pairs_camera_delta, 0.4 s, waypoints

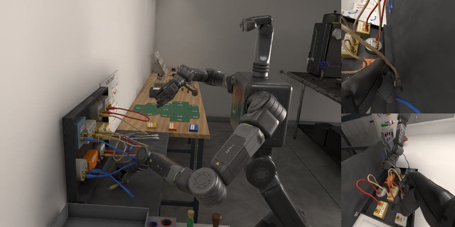R -67 -35 1454, -75 62 22, -4 29 -96, 13, tips 17 27 106, 17 67 107, 6 44 74, -10 40 66, -21 39 59. L -221 302 1263, -55 84 2, 40 28 -87, 0, tips 18 -37 105, 20 -51 107, 7 -44 66, -10 -42 59, -21 -41 54. Base. Camera 1513, 4 -95 -29

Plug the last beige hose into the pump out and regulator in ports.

R: position x=+0 y=+0 z=+0 rotation rx=+0.0 ry=+0.0 rz=+0.1 grip=-1 thumb thumb_x=+0 thumb_y=+0 thumb_z=+0 index index_x=-1 index_y=+0 index_z=+0 middle middle_x=+0 middle_y=+0 middle_z=+0 ring ring_x=+0 ring_y=+0 ring_z=+0 little little_x=+0 little_y=+0 little_z=+0 | L: position x=+15 y=-14 z=+31 rotation rx=-3.8 ry=+5.5 rz=+12.6 grip=+1 thumb thumb_x=+1 thumb_y=-10 thumb_z=-5 index index_x=+2 index_y=+9 index_z=-5 middle middle_x=+0 middle_y=+0 middle_z=-3 ring ring_x=+0 ring_y=-1 ring_z=-3 little little_x=+0 little_y=-1 little_z=-2 | base forward=+0 left=+0 turn_left=+0.0
